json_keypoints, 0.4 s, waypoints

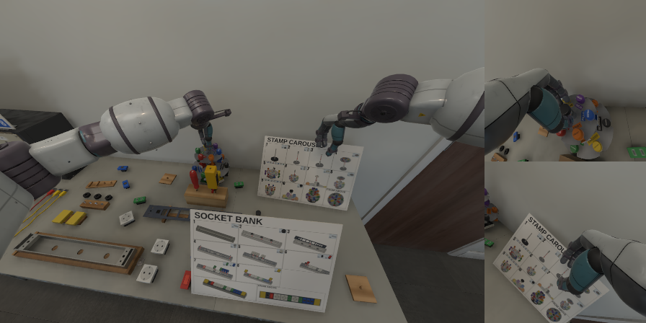R 687 -317 1088, -1 0 -100, 100 8 -1, 35, tips 21 30 153, 34 86 155, 9 86 155. L 812 163 1015, 0 -3 -100, -92 -40 1, 34, tips 22 -31 153, 33 -86 155, 9 -85 154. Base. Head 0 42. Camera 195 0 1458, 74 0 -67, 0 -100 0
{"right": {"points": [688.3, -317.5, 1208.1, 659.1, -319.6, 1088.5, 714.2, -315.0, 1087.8], "thumb": [21.5, 30.3, 153.0], "index": [33.9, 85.7, 154.8], "middle": [9.2, 86.2, 154.6]}, "left": {"points": [811.4, 165.9, 1135.1, 787.0, 151.7, 1015.5, 836.2, 173.4, 1014.9], "thumb": [22.0, -31.4, 152.7], "index": [33.3, -85.5, 154.6], "middle": [9.3, -85.5, 154.0]}, "base": [0.0, 0.0, 0.000], "head": [0.000, 0.734]}

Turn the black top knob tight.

{"right": {"points": [687.7, -317.0, 1207.3, 658.6, -319.0, 1087.7, 713.8, -314.7, 1087.0], "thumb": [21.6, 30.2, 153.3], "index": [34.0, 86.1, 154.8], "middle": [9.3, 86.5, 154.7]}, "left": {"points": [813.0, 161.2, 1135.3, 803.4, 135.8, 1015.4, 824.9, 184.6, 1015.2], "thumb": [21.8, -31.2, 152.7], "index": [33.3, -85.6, 154.6], "middle": [9.3, -84.8, 153.9]}, "base": [-0.1, 0.2, 0.000]}
